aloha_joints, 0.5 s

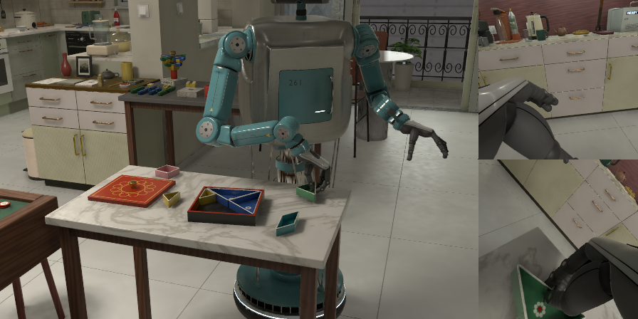R joints 17 22 -42 113 34 -71 -18, 354 -41 33, -1 -3 -100, 42 91 -3, 0, tips 15 37 124, 24 51 126, 7 52 125. L joints -30 29 -3 138 -30 -69 113, 350 358 107, 61 -10 -78, -31 -94 -13, 96, tips 15 12 123, 21 -106 124, 4 -106 125. Torso joints 325. Base. Camera 1835 -655 668, -92 22 -32, 24 97 -1
[-0.522, 0.507, -0.060, 2.405, -0.516, -1.199, 1.978, 1.00, 0.015, 0.012, 0.123, 0.021, -0.106, 0.124, 0.004, -0.106, 0.125, 0.299, 0.381, -0.741, 1.971, 0.598, -1.240, -0.306, 0.00, 0.015, 0.037, 0.124, 0.024, 0.051, 0.126, 0.007, 0.052, 0.125, 0.325, 0.000, 0.000, 0.000]

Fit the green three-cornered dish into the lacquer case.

[-0.522, 0.507, -0.061, 2.405, -0.517, -1.199, 1.978, 1.00, 0.015, 0.012, 0.123, 0.021, -0.106, 0.124, 0.004, -0.106, 0.125, 0.364, 0.476, -0.668, 2.097, 0.768, -1.362, -0.331, 0.00, 0.016, 0.049, 0.121, 0.022, 0.046, 0.123, 0.006, 0.047, 0.123, 0.325, 0.000, 0.000, 0.000]
